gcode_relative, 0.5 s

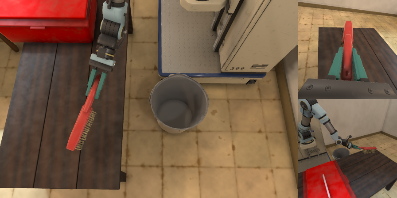R 647 -547 541, 83 -32 -46, -30 -95 11, 22. Camera 948 -336 1325, -34 -1 -94, -1 100 -1

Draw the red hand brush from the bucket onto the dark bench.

G91 G1 X6.1 Y-38.1 Z-72.8 A4.3 B-6.0 C-6.5 S0.3
